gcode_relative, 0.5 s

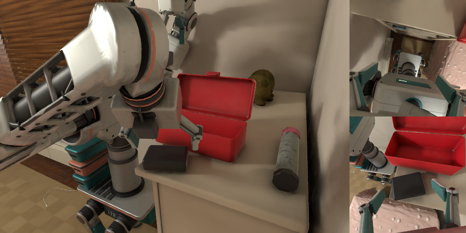R 550 -364 406, -21 55 -81, 93 36 0, 120. L 335 71 572, 0 0 -100, 0 -100 0, 144. Camera 776 -701 635, -47 80 -38, 87 49 -5

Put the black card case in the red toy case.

T1 G91 G1 X-5.9 Y10.2 Z-21.2 A0.0 B0.0 C0.0 S119.9
